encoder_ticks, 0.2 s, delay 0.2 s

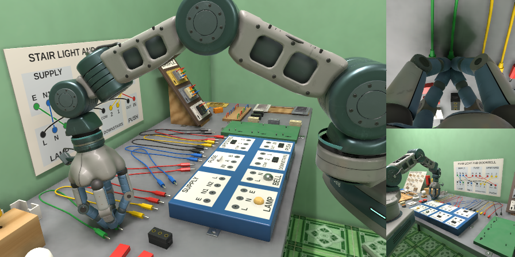R joints -21 43 55 67 -10 68 163, 643 -86 25, -14 13 -98, -99 -6 13, 3, tips 0 -12 159, 13 0 159, 0 10 157, -10 0 158. Torso joints 571. Base. Camera 551 448 396, -16 -93 -33, -98 18 -5
1813,2539,2678,2807,1931,2821,3908,3,0,-12,159,13,0,159,0,10,157,-10,0,158,571,0,0,2048

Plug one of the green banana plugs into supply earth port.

1814,2539,2672,2807,1928,2829,3911,0,0,8,146,-16,0,140,0,-16,140,16,0,140,571,0,0,2048
